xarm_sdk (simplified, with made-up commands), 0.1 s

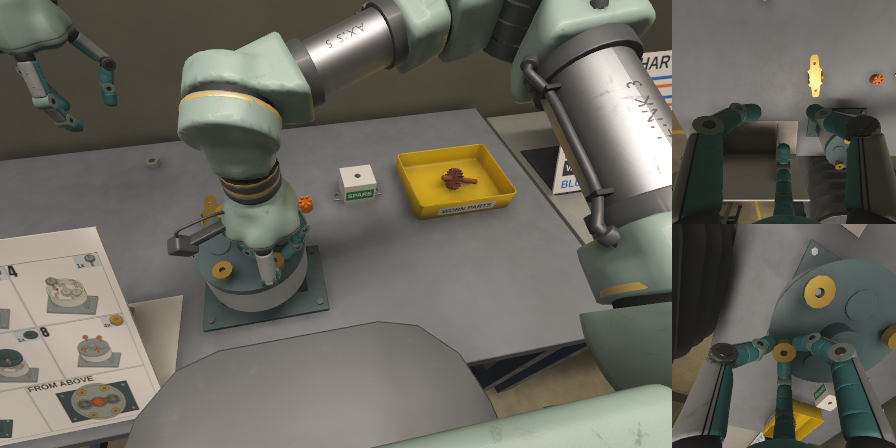R 353 28 169, 0 0 -100, 100 -6 0, 22, tips 0 -19 146, 18 9 146, -16 10 146. L 590 274 290, 0 0 -100, 50 -87 0, 59, tips 0 37 147, 33 -19 147, -32 -19 147. Camera 100 -12 563, 60 -11 -79, -18 -98 0
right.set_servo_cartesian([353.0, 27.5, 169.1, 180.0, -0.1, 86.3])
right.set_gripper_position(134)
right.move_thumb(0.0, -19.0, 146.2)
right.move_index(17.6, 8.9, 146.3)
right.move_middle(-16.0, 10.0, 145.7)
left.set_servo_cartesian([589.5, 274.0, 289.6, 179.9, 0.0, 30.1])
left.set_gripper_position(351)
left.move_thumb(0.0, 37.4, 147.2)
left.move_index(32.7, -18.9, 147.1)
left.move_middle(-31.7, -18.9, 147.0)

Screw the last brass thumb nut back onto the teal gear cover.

right.set_servo_cartesian([353.2, 27.7, 169.9, 180.0, 0.0, 54.3])
right.set_gripper_position(40)
right.move_thumb(0.0, -7.0, 140.2)
right.move_index(-0.4, 0.9, 137.3)
right.move_middle(-2.6, 1.2, 138.4)
left.set_servo_cartesian([589.6, 273.6, 289.7, 180.0, -0.1, 30.1])
left.set_gripper_position(350)
left.move_index(32.5, -18.7, 147.1)
left.move_middle(-31.6, -18.9, 147.1)
